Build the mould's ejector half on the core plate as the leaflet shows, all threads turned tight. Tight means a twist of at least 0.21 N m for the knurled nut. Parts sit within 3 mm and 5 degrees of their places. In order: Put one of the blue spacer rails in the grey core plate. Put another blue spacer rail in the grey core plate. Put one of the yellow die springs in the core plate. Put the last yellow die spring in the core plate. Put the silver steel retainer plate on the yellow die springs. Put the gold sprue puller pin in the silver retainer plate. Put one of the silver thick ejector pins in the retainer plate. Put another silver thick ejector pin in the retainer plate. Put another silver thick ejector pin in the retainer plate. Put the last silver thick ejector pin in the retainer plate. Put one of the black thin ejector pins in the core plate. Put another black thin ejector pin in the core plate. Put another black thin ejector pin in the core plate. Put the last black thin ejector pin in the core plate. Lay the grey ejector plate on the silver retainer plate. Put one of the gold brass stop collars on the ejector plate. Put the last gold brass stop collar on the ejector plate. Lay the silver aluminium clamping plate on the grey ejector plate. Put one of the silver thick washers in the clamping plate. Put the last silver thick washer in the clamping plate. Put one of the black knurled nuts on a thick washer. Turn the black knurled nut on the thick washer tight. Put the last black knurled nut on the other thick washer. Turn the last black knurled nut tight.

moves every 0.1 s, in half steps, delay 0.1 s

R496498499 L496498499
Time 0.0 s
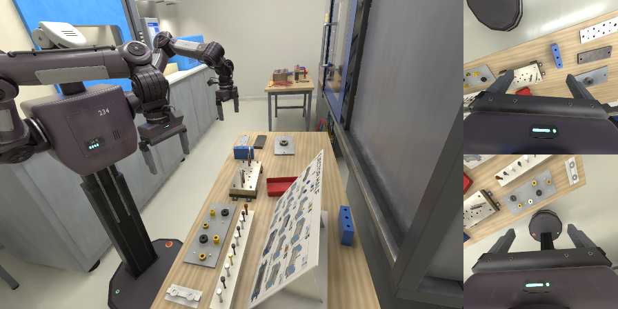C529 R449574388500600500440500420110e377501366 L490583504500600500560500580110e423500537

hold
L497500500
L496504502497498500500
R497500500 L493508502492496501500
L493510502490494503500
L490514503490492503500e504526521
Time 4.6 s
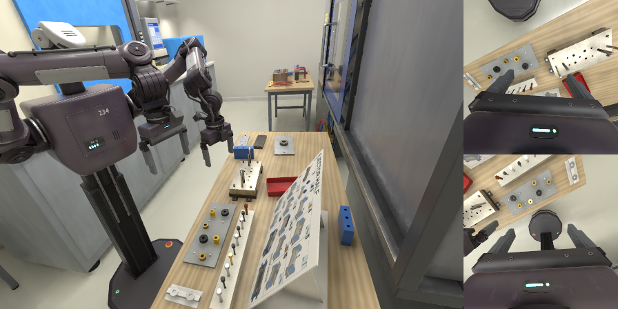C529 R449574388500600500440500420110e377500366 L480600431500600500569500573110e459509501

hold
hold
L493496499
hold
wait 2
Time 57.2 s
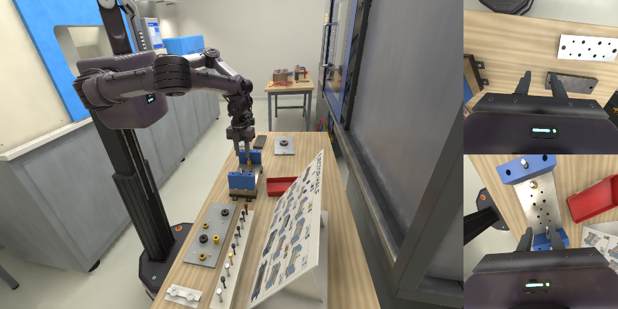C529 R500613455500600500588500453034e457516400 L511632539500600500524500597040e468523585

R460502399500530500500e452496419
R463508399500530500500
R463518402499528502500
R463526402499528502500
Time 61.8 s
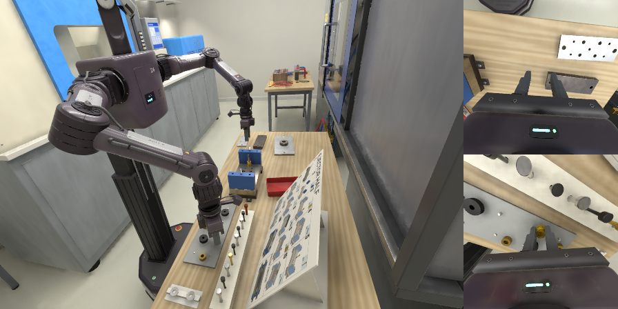C529 R473647377500600500527500404017e417531359 L511632538500600500524500597040e468523585

R500464503
R506446518500492500500
R513434538500484500500
R523436564500474500500
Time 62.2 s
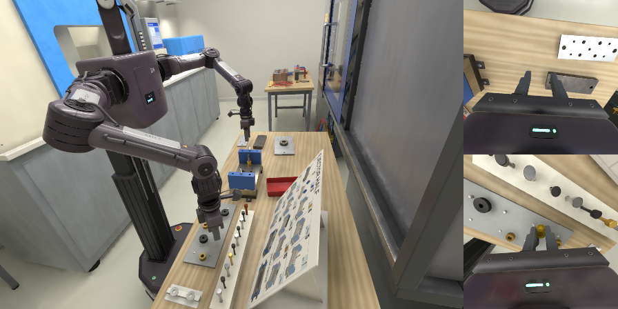C529 R474640378500600501530500405017e415528358 L511632538500600500524500597040e468523585

R529448582499464502500
R535454591499460502500e565476531
R535454594500460500500
R535454594500458500500
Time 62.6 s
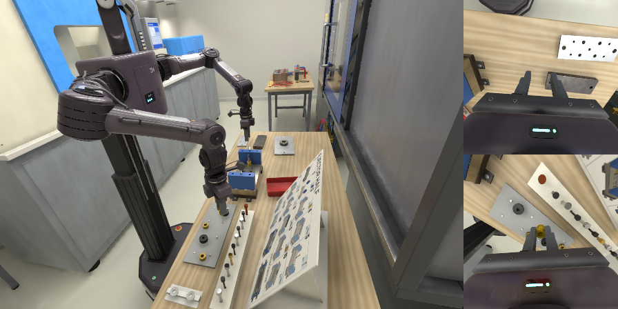C529 R480628395500600500553500415017e424523362 L511632538500600500524500597040e468523585

R533456593500458500500
R533456593500460500500
R535456594501460498500e562472560
R535460594501458498500e560474566
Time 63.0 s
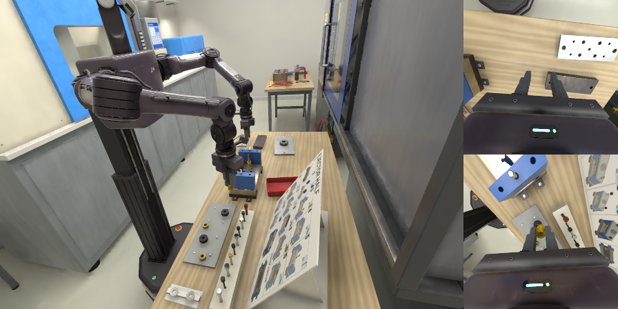C529 R489618416500600500577500436017e438519371 L511632539500600500524500597040e468523585

R536466593500458500500e560484573
R533480590500462500500e554490574
R529496579501466498500
R520512555501476498500
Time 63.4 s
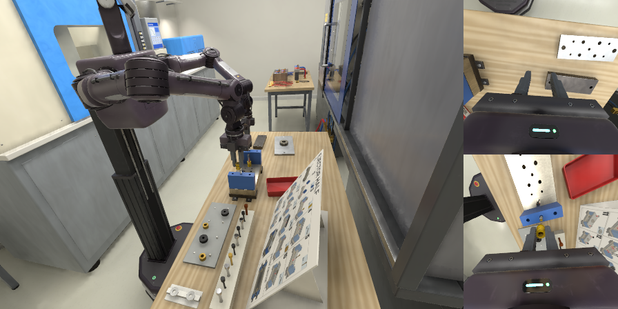C529 R497611437500600500593500463017e450515387 L511632539500600500524500597040e468523585

R510524529500486500500
R503524510
R497516500501498498500
R495508496
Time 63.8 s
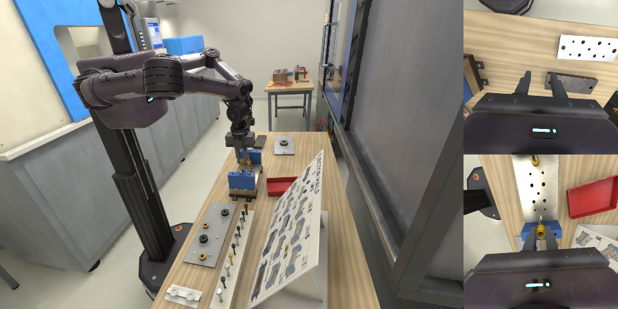C529 R500615446500600500597500475017e455517395 L511632539500600500524500597040e468523585

hold
hold
hold
hold
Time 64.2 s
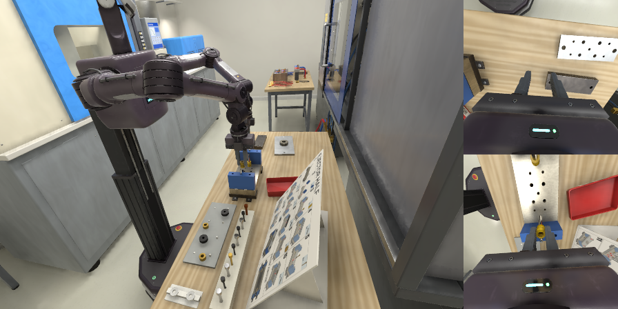C529 R500616445500600500597500476017e455518394 L511632539500600500524500597040e468523585

hold
R495498496
hold
hold
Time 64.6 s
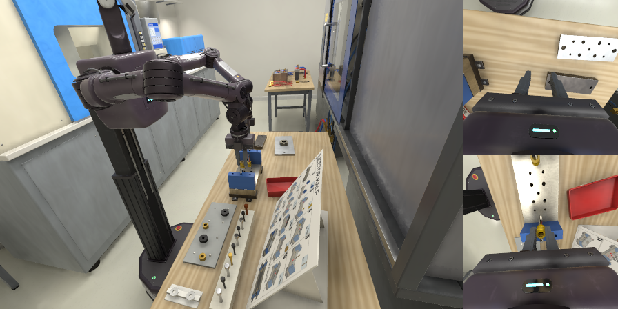C529 R500616445500600500597500475017e455518394 L511632539500600500524500597040e468523585

hold
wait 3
R497508498
R497518498
R497516498
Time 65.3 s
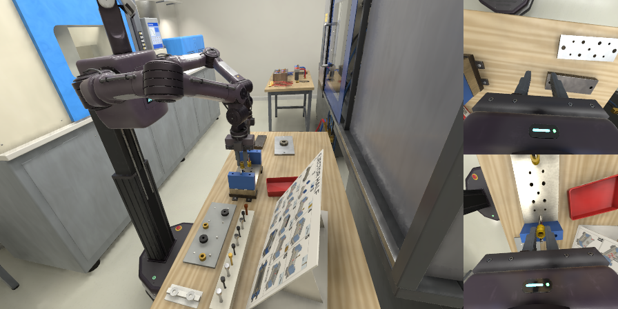C529 R500618445500600500597500475017e455518394 L511632539500600500524500597040e468523585

R498510499500500500500
R498506499
R497506498
R497506498
